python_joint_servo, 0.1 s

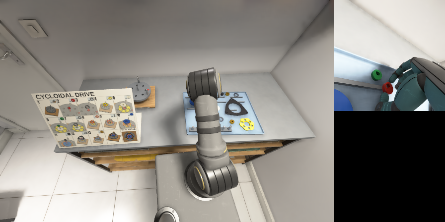R joints -10 45 -31 105 65 4 -32, 537 -166 9, 0 0 -100, 79 -62 0, 14, tips 14 21 91, 14 58 92, 5 37 61. Torso joints 530. Base. Head -6 57. Camera 10 151 689, 55 -6 -83, -10 -99 0
arm.servo_j([-0.180, 0.785, -0.546, 1.828, 1.130, 0.062, -0.558])
arm.gripper.move(0.014)
arm.move_thumb(0.014, 0.021, 0.091)
arm.move_index(0.014, 0.058, 0.092)
arm.move_middle(0.005, 0.037, 0.061)
torso.move(0.530)
base.move(0.000, 0.000, 0.000)
head.move(-0.103, 0.987)

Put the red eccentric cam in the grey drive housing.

arm.servo_j([-0.190, 0.798, -0.555, 1.821, 1.135, 0.063, -0.546])
